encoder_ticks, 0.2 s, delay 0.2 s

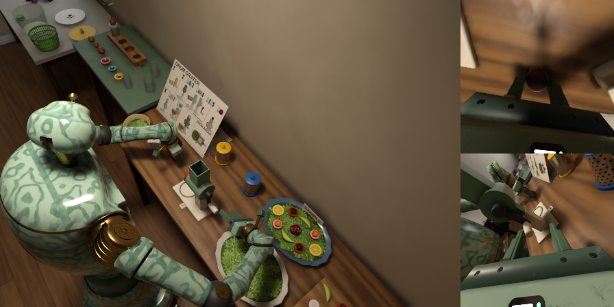R joints 57 60 -77 78 -48 77 88, 459 -238 119, -1 94 -33, 78 -20 -59, 50. L joints 36 25 -41 100 77 -124 -96, 468 174 26, 11 0 -99, 3 100 0, 43. Torso joints 344. Base. Camera 72 -656 1275, 40 45 -80, 79 -61 5
2699,2725,1175,2939,1502,2921,3053,50,2457,2330,1582,3181,2929,632,951,43,344,0,0,2048

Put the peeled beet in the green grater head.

2699,2725,1175,2939,1502,2921,3053,49,2485,2338,1589,3227,3022,535,1037,39,345,0,0,2048
